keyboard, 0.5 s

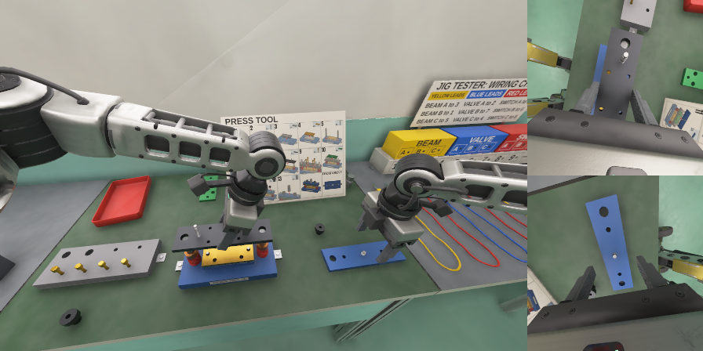R 265 403 244, 0 100 0, 14 0 -99, 74. L -86 342 232, -42 91 -5, -12 0 99, 56. Base. Camera 477, 0 62 78, 100 0 0

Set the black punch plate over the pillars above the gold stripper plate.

L> f42 x10
